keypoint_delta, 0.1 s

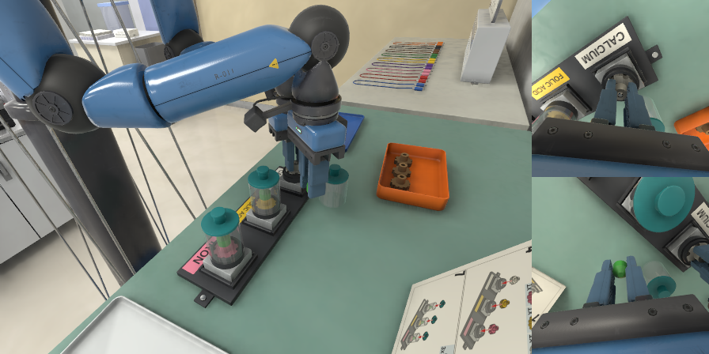R 59 291 382, 0 100 1, -33 -1 95, 20. L 41 333 519, 0 100 -1, 95 0 30, 16. Base. Camera 403, -4 58 82, 100 7 0

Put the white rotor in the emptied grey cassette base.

R501501500493499519506499481 L501503500513501506486501497 B500500500
